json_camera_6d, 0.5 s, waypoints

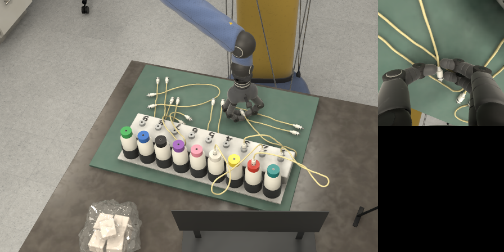R 207 -37 2011, 9 64 76, -98 21 -6, 9, tips 0 -20 159, 15 7 160, -15 16 160. Base. Camera 1548, -8 -64 -77
{"arm": {"position": [0.207, -0.037, 2.011], "rotation": [0.193, 0.742, -0.643, -0.977, 0.206, -0.055], "gripper": 0.009, "thumb": [0.000, -0.020, 0.159], "index": [0.015, 0.007, 0.160], "middle": [-0.015, 0.016, 0.160]}, "base": [0.000, 0.000, 0.000]}

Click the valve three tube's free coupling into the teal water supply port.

{"arm": {"position": [0.207, -0.043, 2.005], "rotation": [0.195, 0.742, -0.641, -0.977, 0.208, -0.056], "gripper": 0.000, "thumb": [0.000, -0.011, 0.155], "index": [0.015, 0.000, 0.156], "middle": [-0.015, 0.010, 0.157]}, "base": [0.000, 0.000, 0.000]}
